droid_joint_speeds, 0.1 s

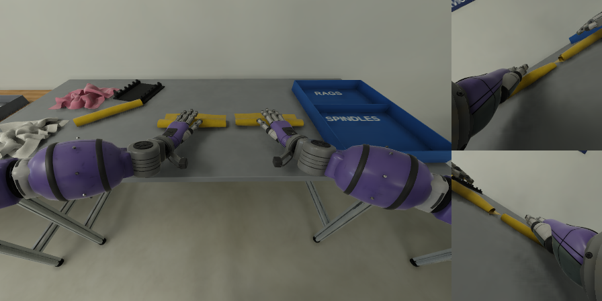R joints 87 53 -78 108 -2 -41 84, 627 -153 844, 51 17 -84, 84 13 53, 30, tips 55 104 74, 27 144 96, 5 154 102, -18 145 97. L joints 100 51 -94 109 -6 -45 96, 621 127 844, 50 -18 -85, -84 13 -53, 30, tips 55 -104 74, 27 -144 96, 4 -154 102, -18 -145 98. Torso joints 358. Base. Head 0 46. Camera 187 0 1239, 70 0 -72, 0 -100 0

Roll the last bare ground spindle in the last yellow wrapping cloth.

[-0.13, 0.04, 0.03, 0.09, -0.14, -0.04, 0.07, 0.69, 0.000, 0.000, 0.000, 0.000, 0.000, 0.000, 0.000, 0.000, 0.000, 0.000, 0.000, 0.000, -0.14, 0.08, 0.03, 0.15, -0.15, -0.08, 0.05, 0.70, 0.000, 0.000, 0.000, 0.000, 0.000, 0.000, 0.000, 0.000, 0.000, 0.000, 0.000, 0.000, 0.000, 0.000, 0.000, 0.00, 0.00, 0.00]
